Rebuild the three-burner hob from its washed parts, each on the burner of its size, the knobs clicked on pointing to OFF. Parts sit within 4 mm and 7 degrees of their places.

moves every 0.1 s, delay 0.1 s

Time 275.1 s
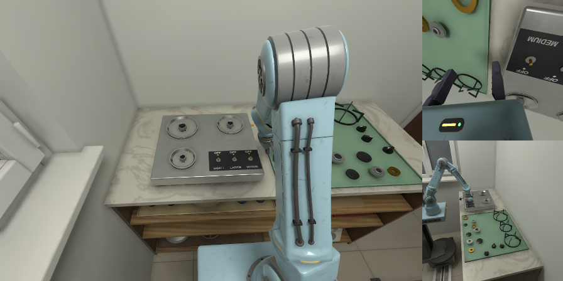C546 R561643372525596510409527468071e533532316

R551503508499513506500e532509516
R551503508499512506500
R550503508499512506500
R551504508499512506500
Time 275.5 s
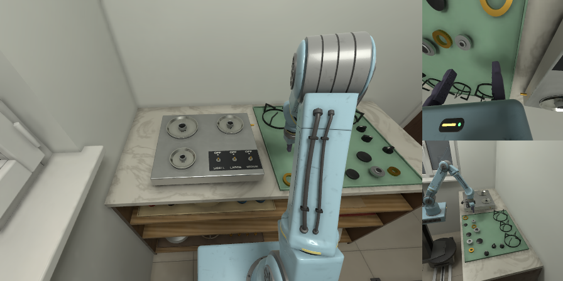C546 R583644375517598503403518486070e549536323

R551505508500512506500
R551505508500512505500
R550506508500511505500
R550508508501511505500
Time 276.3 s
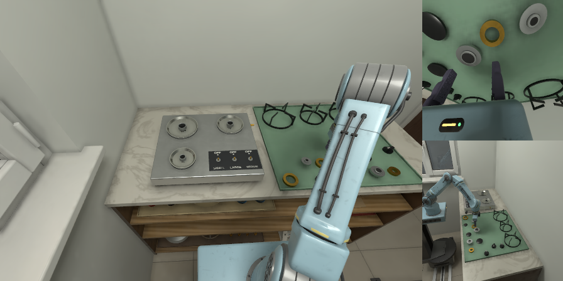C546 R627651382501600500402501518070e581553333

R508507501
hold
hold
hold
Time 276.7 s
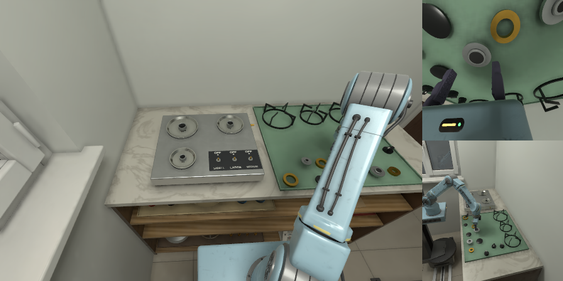C546 R632654383500600500402500521070e585557335

hold
hold
R501508500
R501517501
R501524501
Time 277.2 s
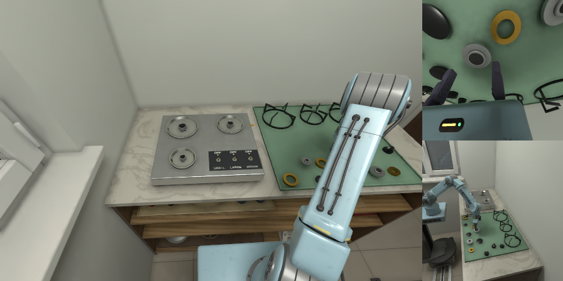C546 R632656383500600500402500521070e585557335

R500526500
R500521499
R500514500500500500460
R501507500500500500460
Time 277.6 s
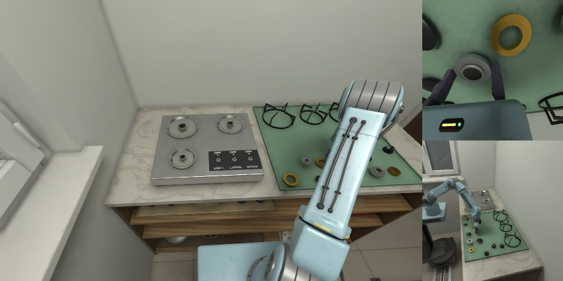C546 R632666383500600500402500521070e588563338

R502503500500500500460
R502501499500500500460
R501500499500500500490
R501500500500500500490
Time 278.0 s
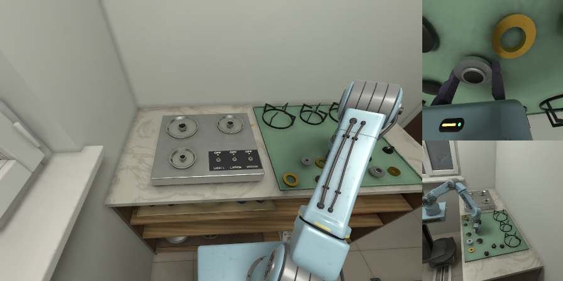C546 R633667383500600500402500521058e589564339

R500500500500500500490
R500500500
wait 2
R500494500
R498488500
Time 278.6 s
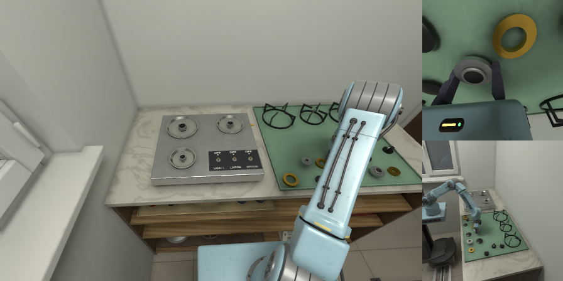C546 R633667383500600500402500521058e589564339

R489483502
R477481504499499500500
R463480507499496499500
R453483509500494500500
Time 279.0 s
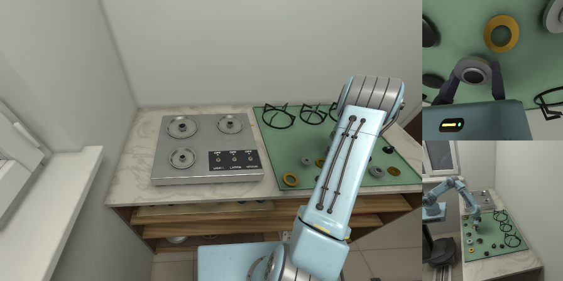C546 R628661383500600500402500520058e584559337

R448485510500494500500
R448487509500493500500
R448488509500493500500
R448489509500493500500
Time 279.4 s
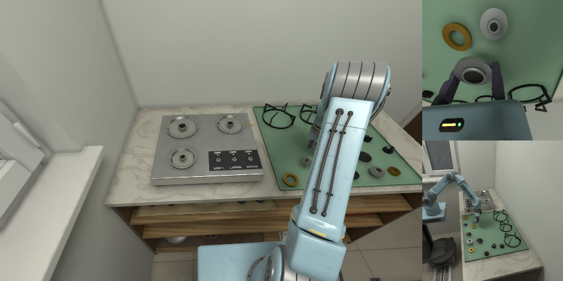C546 R603653388500600500400500509058e567549335

R447489510500493500500e467490498
R448490510500493500500
R447490510500492500500
R448491509500492500500
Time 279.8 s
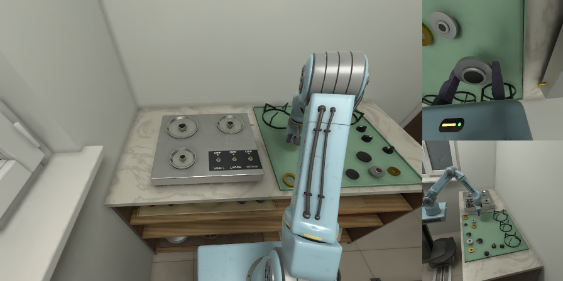C546 R583649392500600500400500500058e557546335

R448491509500493500500
R447491510500492500500
R447492510500492501500
R447493510499493501500
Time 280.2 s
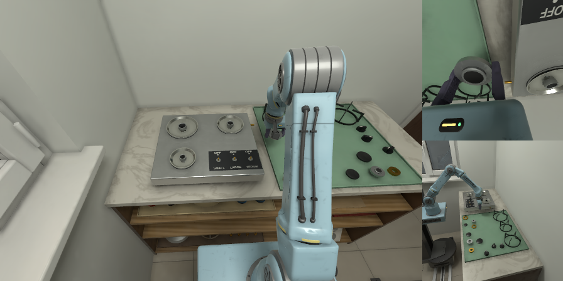C546 R560645396501600500401501488058e545544333

R448492510500493500500
R448493509500492500500
R448493509500492500500
R448493510500493500500
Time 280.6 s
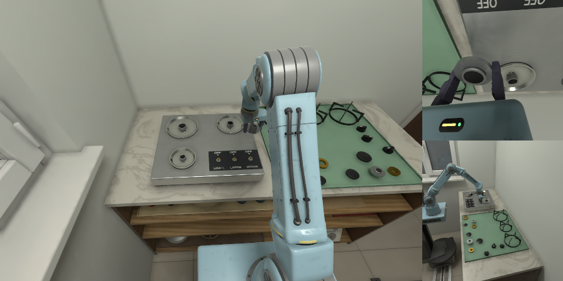C546 R536642400500600500403500476058e535545333

R447493510500493500500
R447494510500493500500
R447494510500492500500
R447494510500492500500
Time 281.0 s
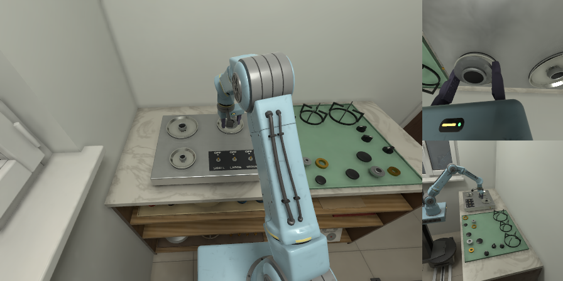C546 R513639404500600500406500466058e524548334

R447494510500493500500
R446495510500493500500
R447496509501493500500
R447496509501493501500
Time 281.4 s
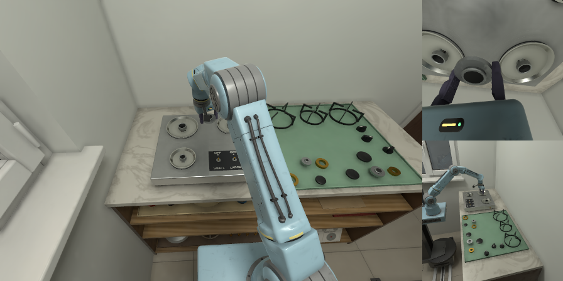C546 R489636409500600499410500456058e513555337

R449497509500494501500
R453498509500495500500
R463501507500496500500
R476502505
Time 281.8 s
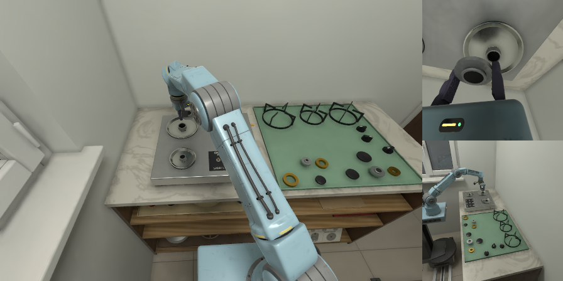C546 R467635412500600500415500447058e502568341

R489502503
R496501500
hold
hold
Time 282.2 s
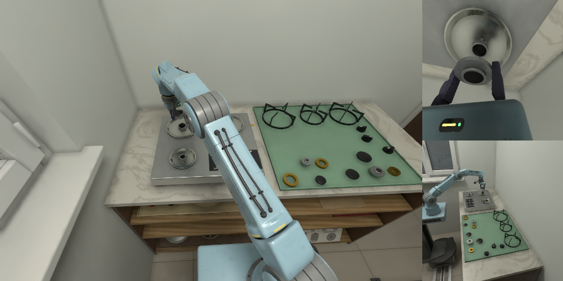C546 R460636414500600500416500446058e499574343

R501508501
R502516501
R501524501
R500525500
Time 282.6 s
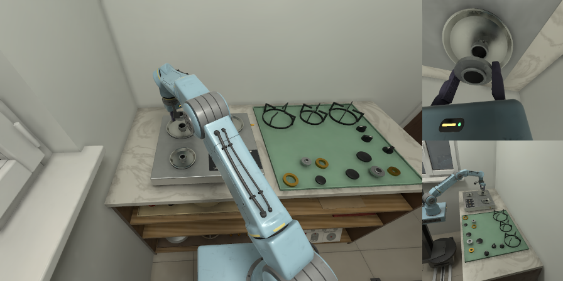C546 R460639414500600500416500446058e499575343

R500521500
R501514500
R500511499
R500509499
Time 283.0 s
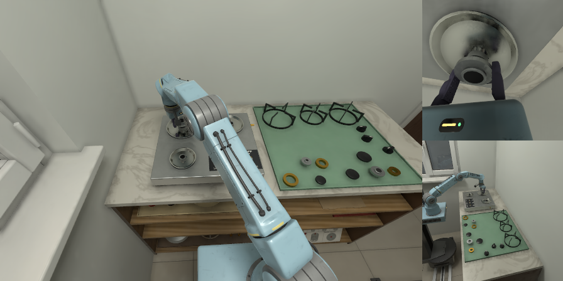C546 R460648414500600500416500446058e498578345

R500505500
hold
hold
R500500500500500500512
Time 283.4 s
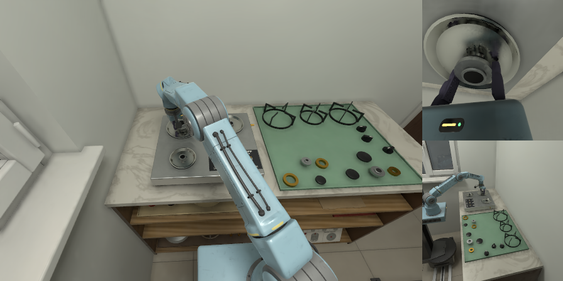C546 R460651414500600500416500446058e498578345

hold
hold
hold
R500497500
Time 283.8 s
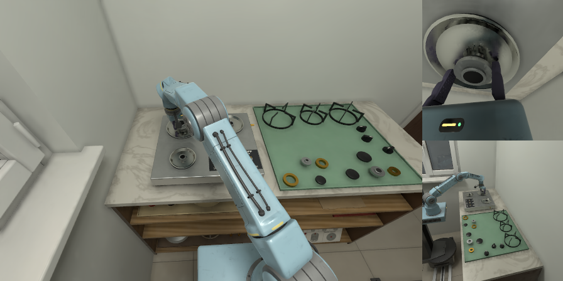C546 R460651414500600500416500446070e498578345

R499487500
R500477499
R511477496
R525484493500501500491
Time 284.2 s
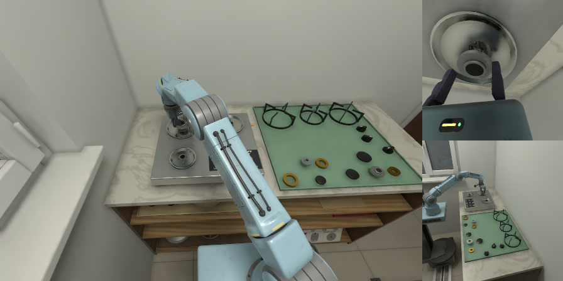C546 R460646414500600500416500446070e498576344

R540489490500502500500e518465488
R549493488500503500500
R552496487500503500500
R553498487500504500500
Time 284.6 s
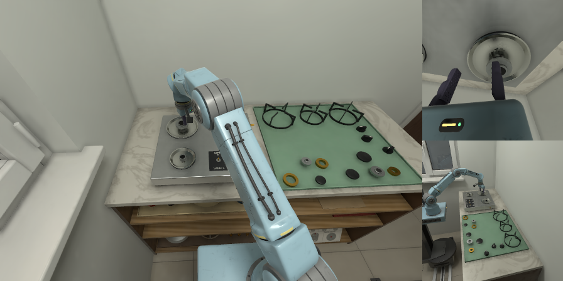C546 R476640410500600500414500448061e506562339

R552499487500504500500
R553499486500504499500
R552500487499504499500
R552501487499504500500
